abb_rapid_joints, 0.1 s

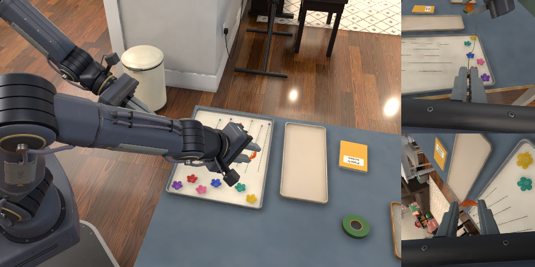R joints 48 12 27 110 9 4 57, 538 -391 142, 78 -2 -62, -61 16 -77, 27. L joints -53 30 -15 122 140 22 21, 400 -159 164, 44 -78 -45, -87 -50 0, 3. Torso joints 420. Camera 75 -840 806, 42 59 -69, 81 -58 0
T_ROB_R: MoveAbsJ [47.8,12.4,27.2,110.4,9.1,4.1,56.9], vmax, fine, tool0;
T_ROB_R: g_MoveTo 26.7;
T_ROB_L: MoveAbsJ [-53.4,29.7,-15.1,121.6,140.4,22.2,21.0], vmax, fine, tool0;
T_ROB_L: g_MoveTo 3.3;
Set_torso [419.6];

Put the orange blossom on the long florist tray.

T_ROB_R: MoveAbsJ [40.3,16.2,19.4,102.9,14.3,7.7,66.4], vmax, fine, tool0;
T_ROB_R: g_MoveTo 23.8;
T_ROB_L: MoveAbsJ [-59.4,35.4,-20.2,119.8,150.7,24.7,17.2], vmax, fine, tool0;
T_ROB_L: g_MoveTo 0.0;
